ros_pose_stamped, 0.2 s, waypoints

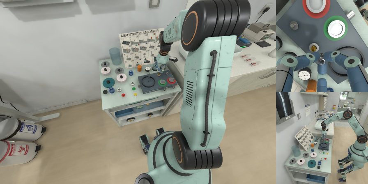R 481 -172 136, -5 -6 -100, -26 97 -4, 9, tips 0 -13 146, 10 6 146, -11 6 146. Base. Head -20 59. Camera 38 187 681, 49 -18 -86, -34 -94 0
pose: {position: {x: 0.4806, y: -0.1720, z: 0.1359}, orientation: {x: 0.129, y: -0.991, z: 0.024, w: 0.030}}
gripper: {position: 0.0090}
thumb: {thumb_x: 0.0000, thumb_y: -0.0132, thumb_z: 0.1461}
index: {index_x: 0.0104, index_y: 0.0058, index_z: 0.1462}
middle: {middle_x: -0.0107, middle_y: 0.0064, middle_z: 0.1460}
base: {forward: 0.0000, left: 0.0000, turn_left: 0.000}
head: {pan: -0.352, tilt: 1.027}

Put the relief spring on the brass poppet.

pose: {position: {x: 0.5007, y: -0.1836, z: 0.1201}, orientation: {x: 0.128, y: -0.991, z: 0.030, w: 0.028}}
gripper: {position: 0.0000}
thumb: {thumb_x: 0.0000, thumb_y: -0.0053, thumb_z: 0.1426}
index: {index_x: 0.0023, index_y: -0.0009, index_z: 0.1412}
middle: {middle_x: -0.0017, middle_y: 0.0011, middle_z: 0.1407}
